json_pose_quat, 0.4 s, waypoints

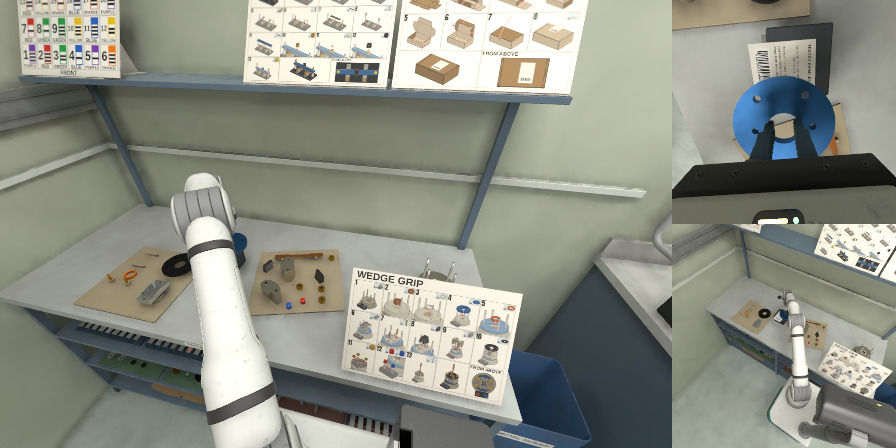R 481 -559 173, -1 0 -100, 0 -100 0, 25. Base. Head -77 36. Camera -57 64 780, 18 -79 -59, -98 -22 0
{"arm": {"position": [0.481, -0.559, 0.173], "rotation": [0.002, -1.000, -0.002, 0.003], "gripper": 0.025}, "base": [0.000, 0.000, 0.000], "head": [-1.350, 0.625]}

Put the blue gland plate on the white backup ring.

{"arm": {"position": [0.481, -0.558, 0.174], "rotation": [0.001, -1.000, 0.001, 0.001], "gripper": 0.034}, "base": [-0.017, 0.000, 0.000]}
